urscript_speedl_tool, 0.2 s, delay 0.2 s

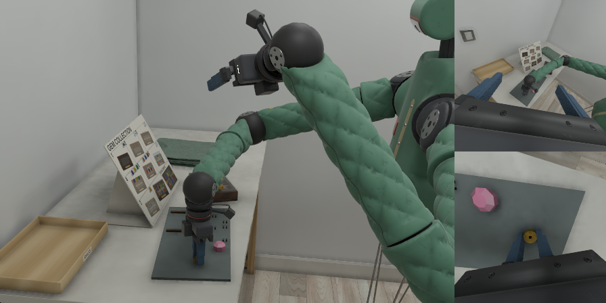R -57 734 1320, 0 100 0, 34 0 -94, 24. L 31 191 1047, -41 41 81, 89 -2 46, 110. Base. Camera 758, 1 30 95, 100 -3 0

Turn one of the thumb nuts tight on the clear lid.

speedl(in_tool([0.003, -0.004, -0.150, 0.00, 0.00, 0.00]), a=5) # right
rq_move(222) # right
speedl(in_tool([-0.014, 0.045, 0.135, 0.27, -0.20, -0.11]), a=5) # left
rq_move(0) # left
set_base([0.000, 0.000, 0.00])
